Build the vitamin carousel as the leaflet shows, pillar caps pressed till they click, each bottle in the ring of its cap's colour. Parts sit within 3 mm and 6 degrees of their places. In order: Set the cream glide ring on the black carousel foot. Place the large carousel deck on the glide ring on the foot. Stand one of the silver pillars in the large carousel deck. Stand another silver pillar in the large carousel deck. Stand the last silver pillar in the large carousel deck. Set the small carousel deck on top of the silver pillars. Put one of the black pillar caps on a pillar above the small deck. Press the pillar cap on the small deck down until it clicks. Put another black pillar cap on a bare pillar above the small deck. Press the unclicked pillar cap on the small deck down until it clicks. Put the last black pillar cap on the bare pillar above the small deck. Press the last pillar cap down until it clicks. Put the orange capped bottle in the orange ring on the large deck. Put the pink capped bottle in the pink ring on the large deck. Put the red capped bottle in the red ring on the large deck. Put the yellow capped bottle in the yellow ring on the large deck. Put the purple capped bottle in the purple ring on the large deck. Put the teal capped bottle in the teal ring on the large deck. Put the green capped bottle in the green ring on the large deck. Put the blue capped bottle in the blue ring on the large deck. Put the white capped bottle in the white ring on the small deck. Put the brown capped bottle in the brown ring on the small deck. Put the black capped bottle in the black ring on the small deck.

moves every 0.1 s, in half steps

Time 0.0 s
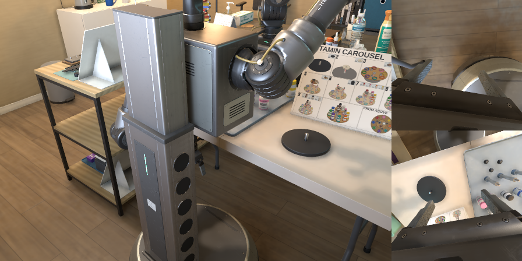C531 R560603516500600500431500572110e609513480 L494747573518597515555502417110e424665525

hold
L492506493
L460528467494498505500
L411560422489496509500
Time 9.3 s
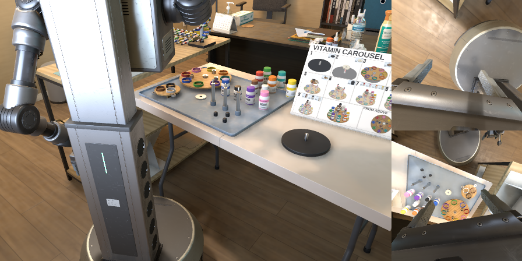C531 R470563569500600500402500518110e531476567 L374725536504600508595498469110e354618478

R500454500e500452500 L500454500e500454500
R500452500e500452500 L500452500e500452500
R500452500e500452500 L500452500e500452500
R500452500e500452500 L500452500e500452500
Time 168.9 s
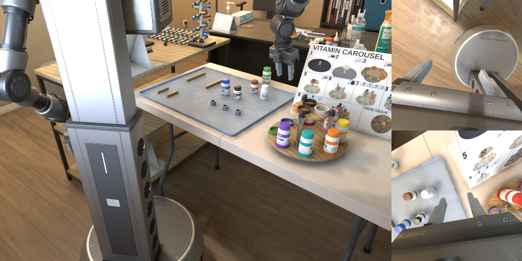C531 R589625565520597515558501418050e592520508 L374699535504600508595499469110e354590479

R498516627501508496500e485522629
R499516630501508496500
R499518630501508496500
R499518630503508497500
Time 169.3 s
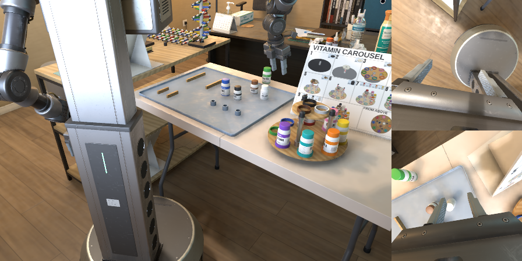C531 R588628589523596515553500415050e588525532 L374699536504600508595498469110e354590479

R498518627503510497500
R498516627503508497500
R496518627501508496500
R498516627501508496500
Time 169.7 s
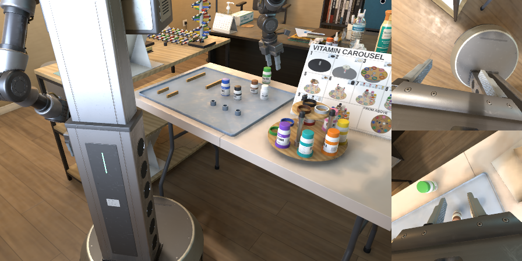C531 R588632613525596514548500412050e578531553 L374699535504600508595499469110e354590479

R497516625501508496500
R498516613501508496500
R497514583
R500512552
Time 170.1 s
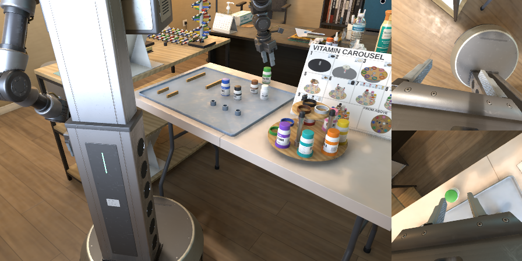C531 R587635633527595513544500410050e560537573 L374699536504600508595499470110e354590479

R503506524503502499500
hold
hold
hold
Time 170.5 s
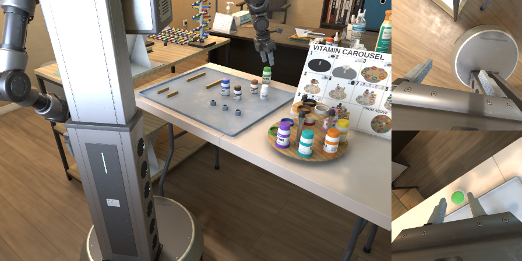C531 R587636638527595514543501410050e555539576 L374699535504600508595499469110e354590479

hold
hold
hold
R501500498
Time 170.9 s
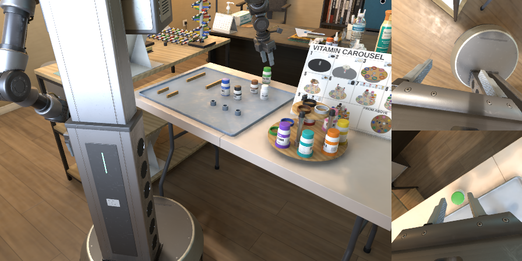C531 R587636638528595514543501410050e555539576 L374699536504600508595498470110e354590479

hold
hold
R500500500
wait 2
R498508499
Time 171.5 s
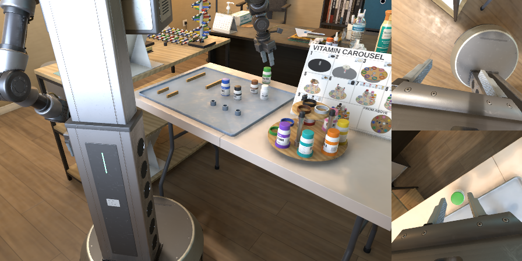C531 R587636638528595514543501410050e556539576 L374699536504600508595498470110e354590479

R497520501498500499500
R496536501
R497544501
R498538499
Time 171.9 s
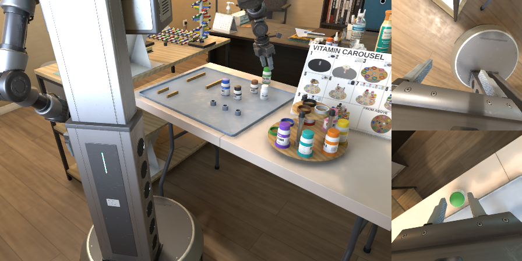C531 R586643638528595513543500410050e550544578 L374699536504600508595498470110e354590479

R500528500
hold
hold
R499500502
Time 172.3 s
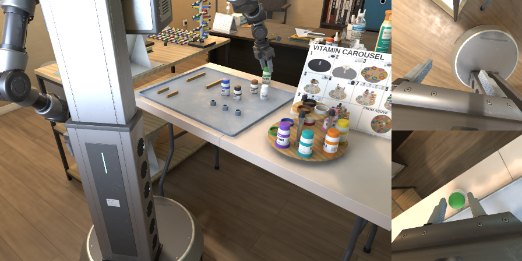C531 R587645638528595513543500410050e545548580 L374699536504600508595498469110e354590479

R500500500500500500479
hold
hold
hold
R500498500
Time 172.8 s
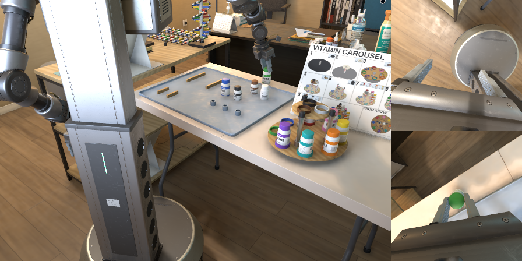C531 R587645638528595513543500410034e545548580 L374699536504600508595498470110e354590479

R501486498500500500492
R499470496
R498444480
R494426458500500500504
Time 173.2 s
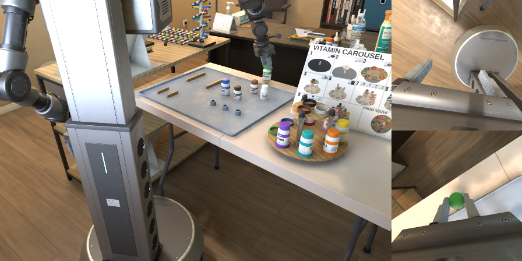C531 R586641637528595513543500410034e553543577 L374699536504600507595498470110e354590479

R491420428
R488432406
R485454386
R483470379
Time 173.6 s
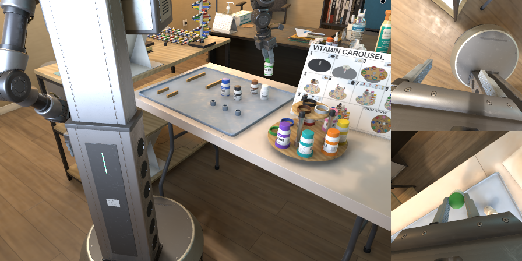C531 R585628624528595514543500410034e574531559 L374699535504600508595498469110e354590479

R483482375
R483488375
R484492371
R483494373
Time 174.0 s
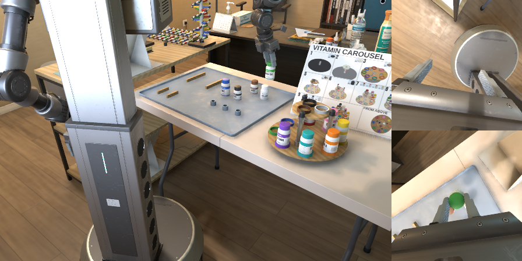C531 R582624598528595514543500410034e585528540 L374699536504600508595498470110e354590479

R484496371
R483500375e529480408
R483502373
R483504375499500502500
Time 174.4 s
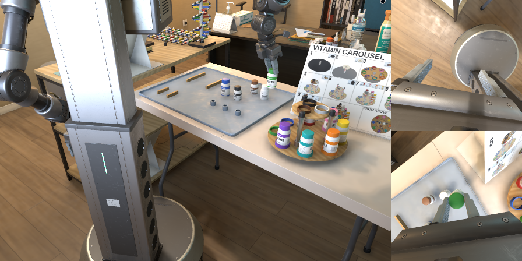C531 R579624574528595514543500410034e590525522 L374699536504600508595498470110e354590479

R483506373
R483508375
R484510378
R484512378
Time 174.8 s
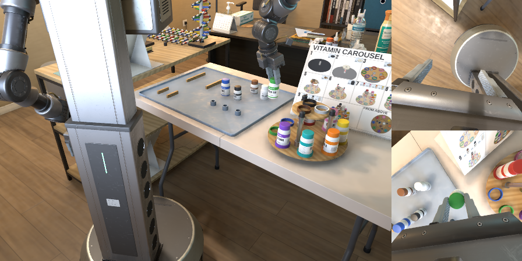C531 R576625553528595513543500410034e592522504 L374699535504600508595499470110e354590479

R484514378
R483518375
R482518377
R484520378
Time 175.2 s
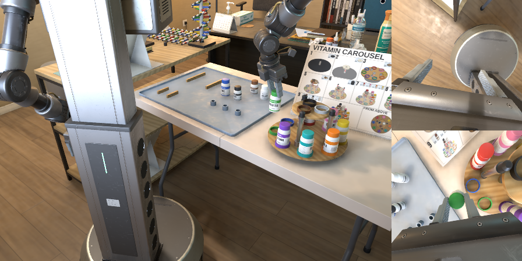C531 R573629527528595513543500410034e591516488 L374699535504600508595498470110e354590479

R486518384
R489518396
R492514424
R496510453e503508511 Le500500500
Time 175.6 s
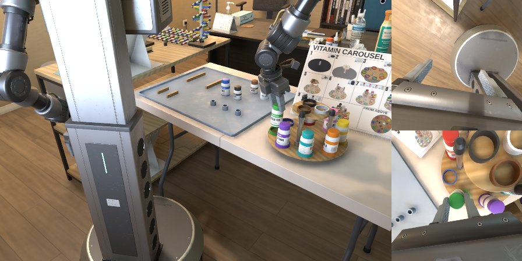C531 R570632507527595513543500410034e590513483 L374699535504600508595498470110e354590479

R498506479
hold
hold
hold
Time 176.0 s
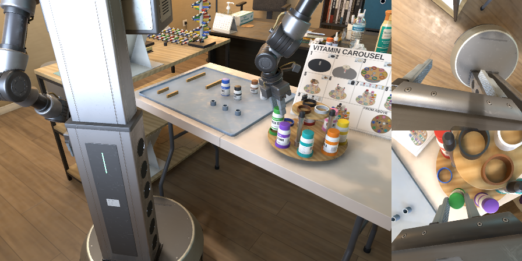C531 R570633504528595513543500410034e590513485 L374699536504600508595498470110e354590479

hold
hold
hold
R497500501
hold
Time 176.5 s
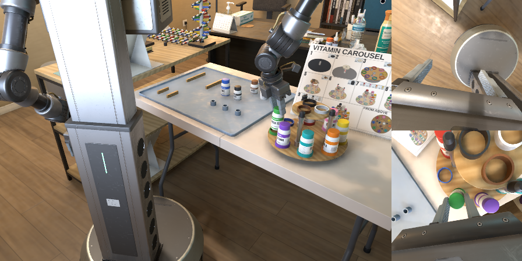C531 R570633504528595514543500410034e590514485 L374699536504600508595498469110e354590479

hold
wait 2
R499502497498500499500
R499508497
R499512497
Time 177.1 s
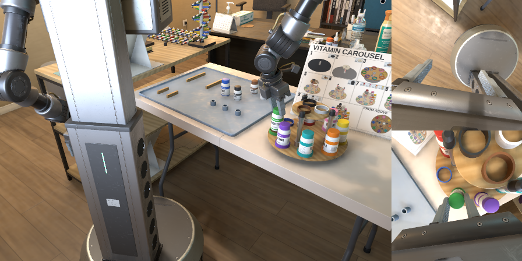C531 R570634504528595513543500410034e590514485 L374699535504600508595498470110e354590479

R500512500501500498500
R500512500
R500512500
R500512500500500500512
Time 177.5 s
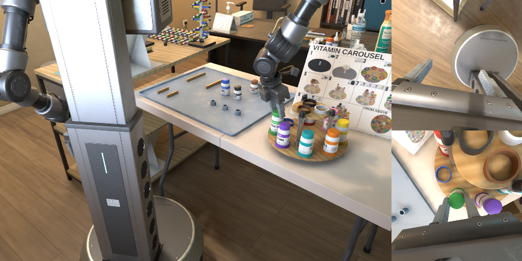C531 R570637504528595513543499410034e591517487 L374699535504600508595498470110e354590479

R500508500
R500504500
hold
hold
hold
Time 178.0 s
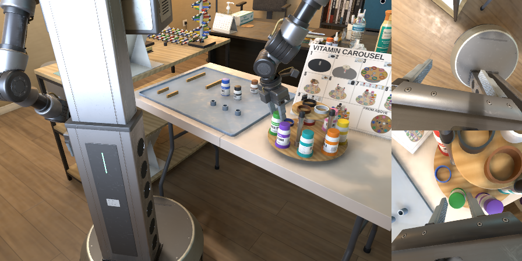C531 R570638504528595513543500410046e591519487 L374699535504600508595498470110e354590479

R500488500
R499474502
R495456515499500502500
R487452534497500503500
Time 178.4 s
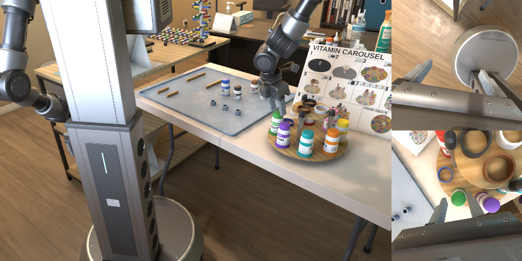C531 R569632505528595513543500410046e590514485 L374699535504600508595499469110e354590479

R477466566496500507500
R471486592497500510500
R470502610497500510500
R469508614495500509504
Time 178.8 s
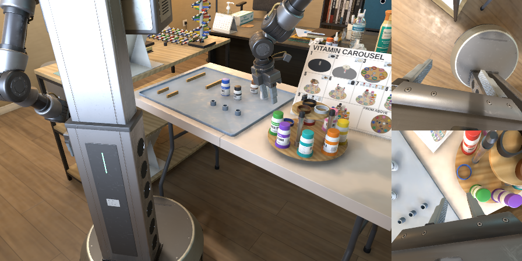C531 R565629519523597511543500410046e591515488 L374699535504600508595498470110e354590479

R467510613495500509500
R465508611493500508500
R463508610493500508500
R461508611494500506500
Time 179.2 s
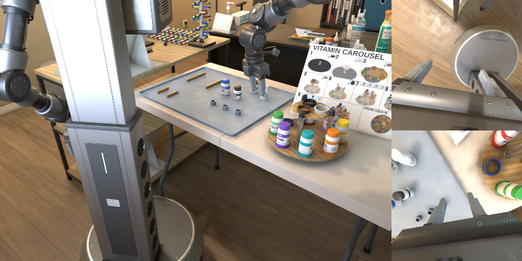C531 R557631544517598508543500410050e591529506 L374699535504600508595498469110e354590479

R459510611496500507500
R457512610495500509500
R455510610495500509500
R453508609495500509500
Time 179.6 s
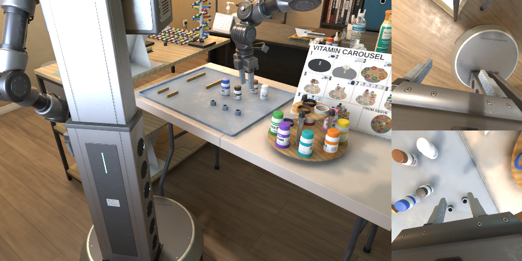C531 R549633565511599505543500410050e587538526 L374699535504600508595499469110e354590479

R451508608495500509500e463524599
R451510610497500510500e459518596
R449510608497500510500e454508599
R449510603498500508500e451504598
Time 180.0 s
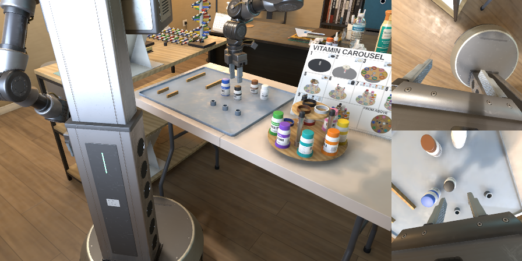C531 R539635585505600502543500410050e579542545 L374699536504600508595499470110e354590479

R451508598496500507500e449502589
R455508589498500508500
R467506565498500506500
R479506541
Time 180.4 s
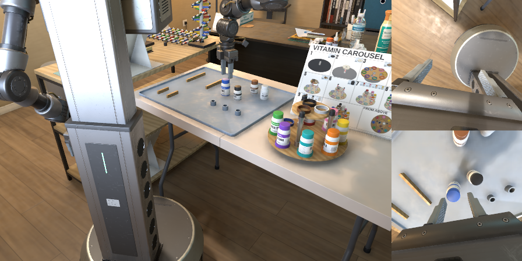C531 R531636601501600500543500410050e570543559 L374699536504600507595498470110e354590479

R490504518
R498502506
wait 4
R501500498
hold
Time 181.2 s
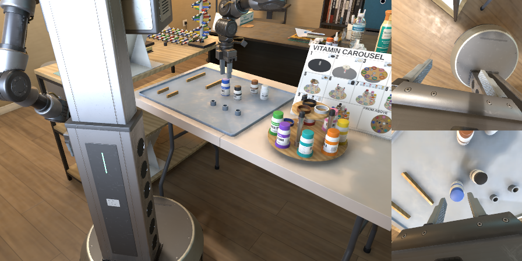C531 R531637602501600500543500410050e568543561 L374699536504600508595498470110e354590479

hold
hold
R500508500499500502500
R501516498
R501528498
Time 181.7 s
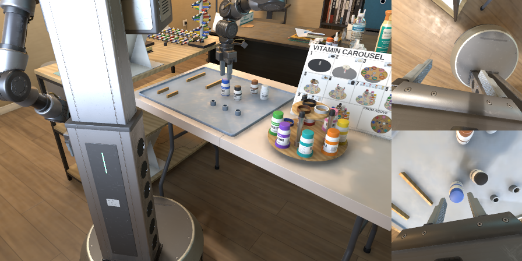C531 R531639602500600500543500410050e568544561 L374699536504600508595498470110e354590479

R500534500
R500532500
R500522500
R500510500
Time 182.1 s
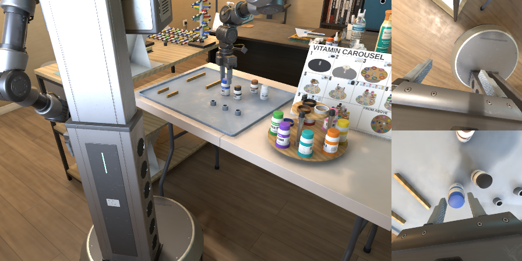C531 R531644602500600500543500410050e567547561 L374699536504600508595498470110e354590479

R500504500
hold
R500500500500500500479
hold
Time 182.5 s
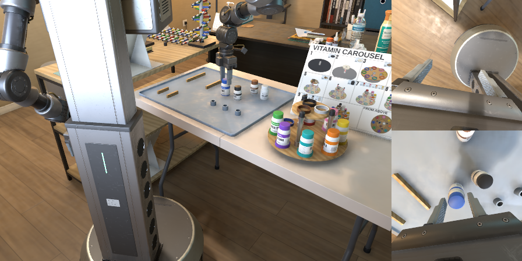C531 R531644602500600500543500410047e566548561 L374699536504600508595498469110e354590479

hold
hold
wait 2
R500496500500500500492
R500484500
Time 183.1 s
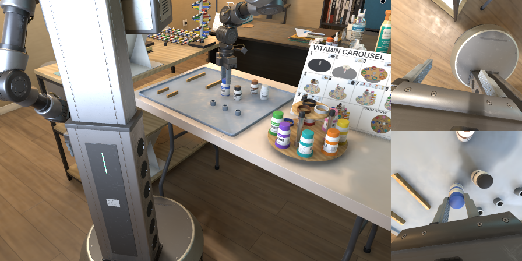C531 R531644602500600500543500410034e566548561 L374699536504600508595498469110e354590479

R501466498
R505436491500504500504
R508412480500510500500e533432494
R517404453500516500500e546414481
